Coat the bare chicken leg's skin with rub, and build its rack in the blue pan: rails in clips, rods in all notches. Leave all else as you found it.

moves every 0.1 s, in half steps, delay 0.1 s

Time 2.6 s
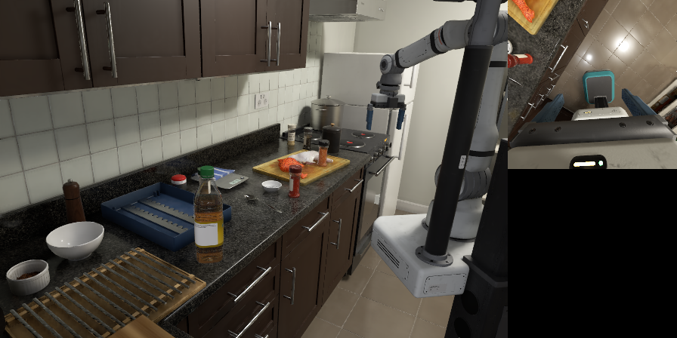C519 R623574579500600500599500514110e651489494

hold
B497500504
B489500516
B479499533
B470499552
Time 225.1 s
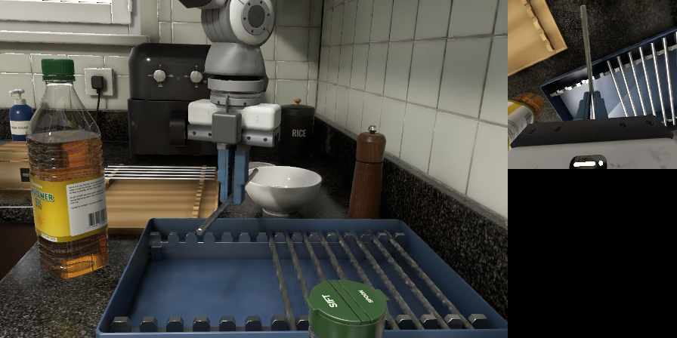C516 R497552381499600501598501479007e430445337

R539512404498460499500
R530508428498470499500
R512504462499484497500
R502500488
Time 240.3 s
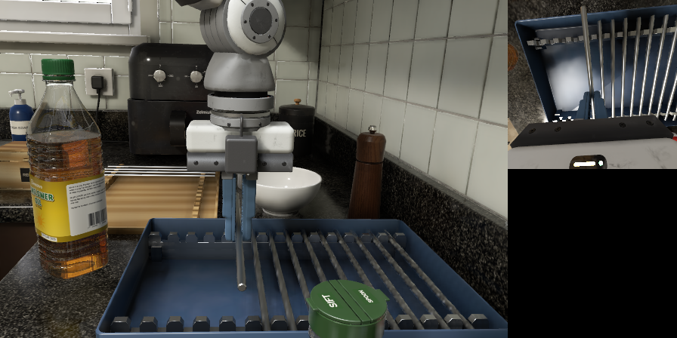C516 R498554362500600500600500505007e431440327

hold
hold
hold
hold
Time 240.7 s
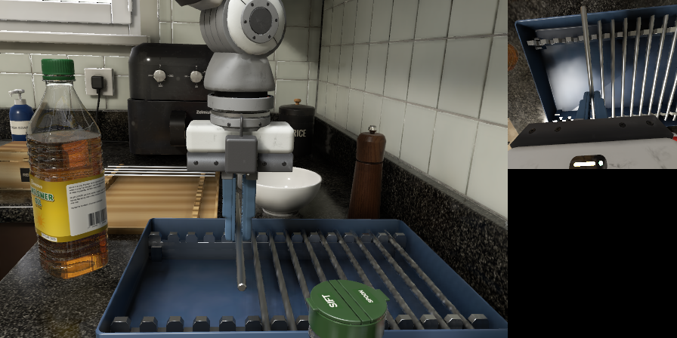C516 R498554362500600500600500505007e431440327

hold
hold
hold
hold
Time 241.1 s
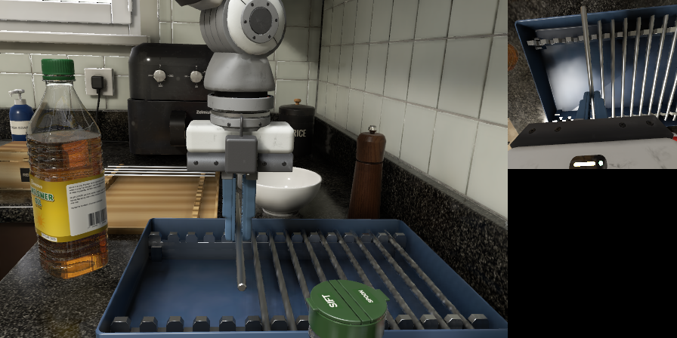C516 R498554362500600500600500505007e431440327

hold
hold
hold
hold
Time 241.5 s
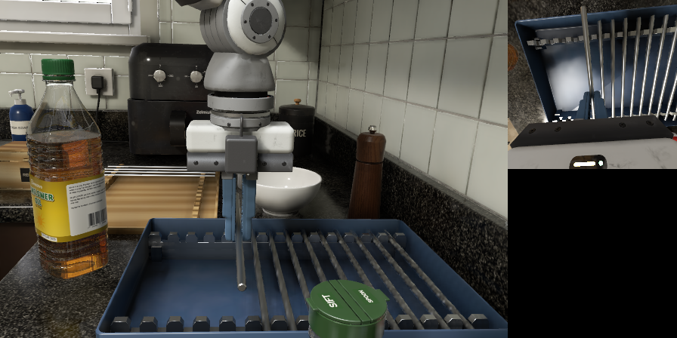C516 R498554362500600500600500505007e431440327

R500526500
R500550500
R500558500
R500546500
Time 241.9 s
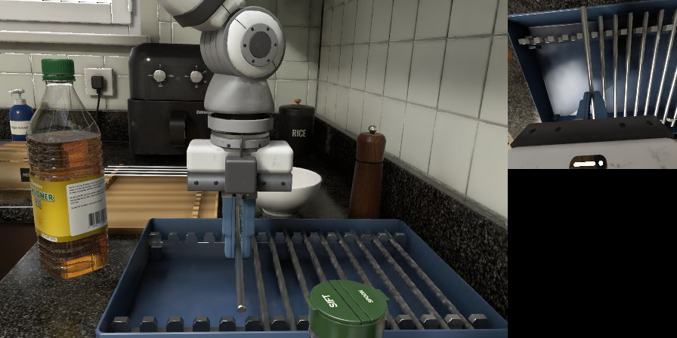C516 R498563362500600500600500505007e434444329

R498534499
R500526500
R500514500
hold
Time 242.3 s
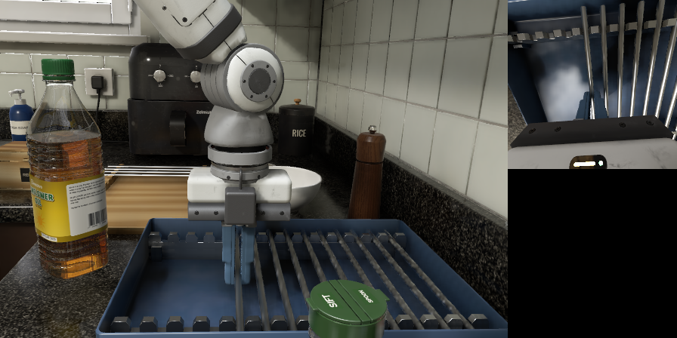C516 R498568362500600500600500505007e437446330

hold
hold
R499500502500500500510
R500500500500500500508
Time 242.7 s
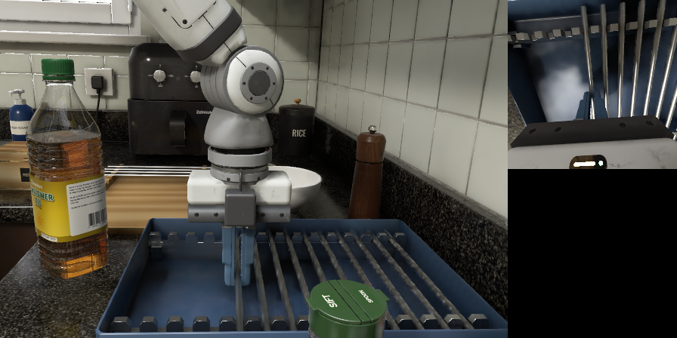C516 R498568362500600500600500505007e437447330

hold
hold
R498498499
R497470501
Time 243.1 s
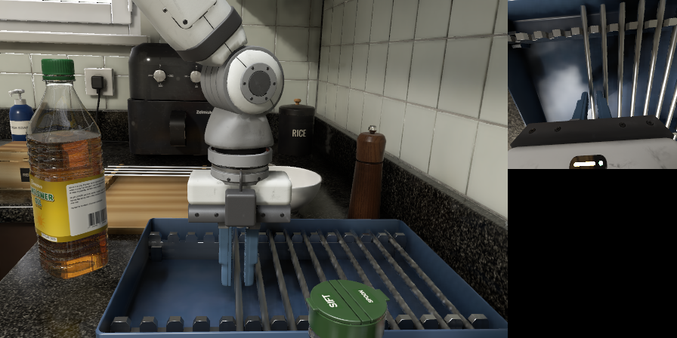C516 R498568362500600500600500505015e437447330

R498436506500502500500
R485434544501516503500
R468462590500536504500
R460490622500546504500
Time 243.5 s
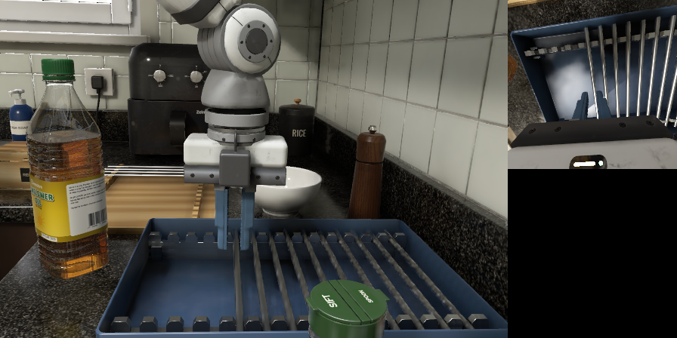C516 R495558368499600500600501497015e432443329

R458502627500548504500
R457504625502550505500
R456504627502550505500
R454504626500550504500
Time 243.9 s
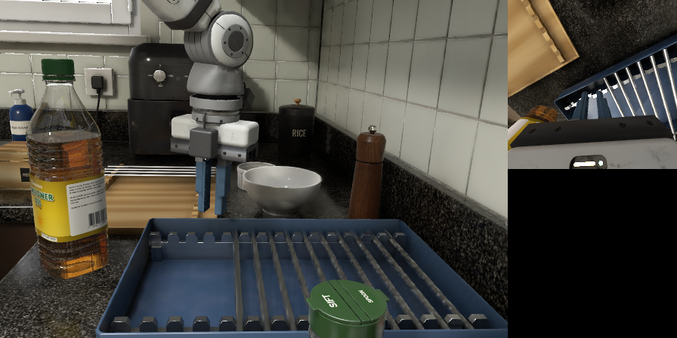C516 R487558395496600501592504461015e429447342

R452502625500550504500
R450498624501550503500
R449496622503548503500
R445496620503548503500
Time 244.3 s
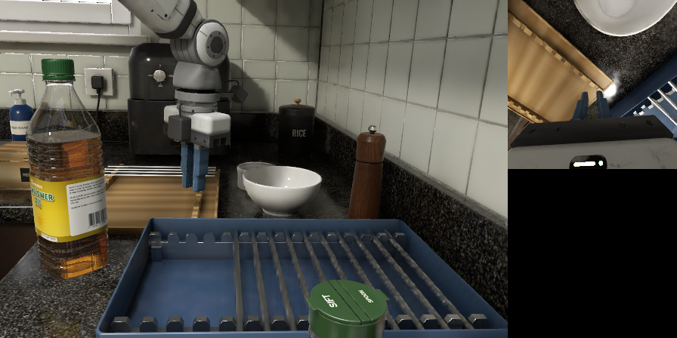C516 R476558422495600503572506431015e426456356

R444498620504550501500
R441498621506550500500
R438498618508550501500
R436498617510550502500
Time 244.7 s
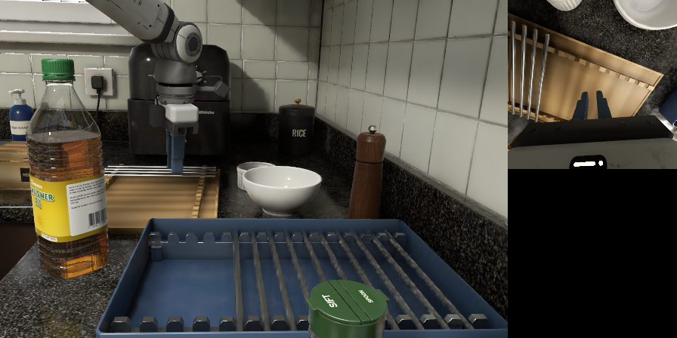C516 R464558448496600508542509410015e420465368

R437500615510550502500
R443500598510544502500
R456498575510534502500
R475498542508520501500
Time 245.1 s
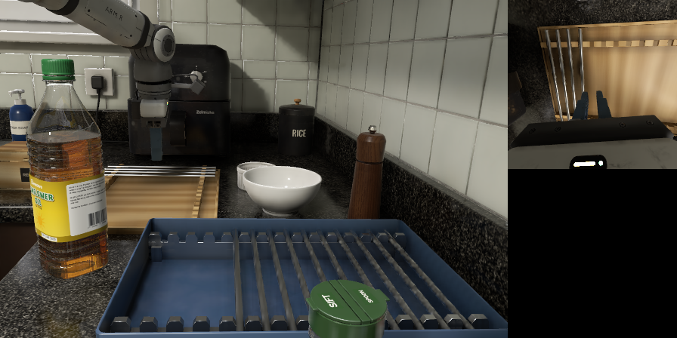C516 R451558470499599515510515402015e414477379

R492500516
hold
R500498500
hold
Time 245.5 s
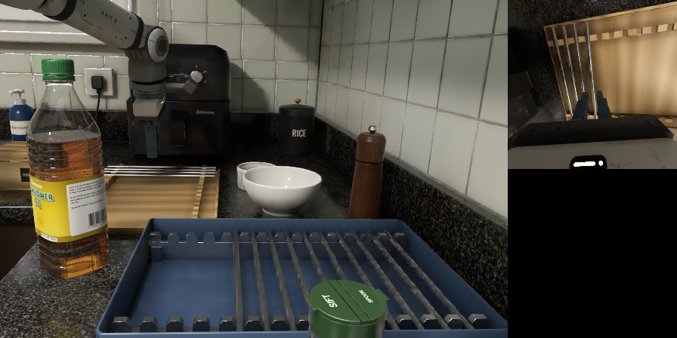C516 R449558474499598517504517402015e412480381

hold
hold
hold
hold
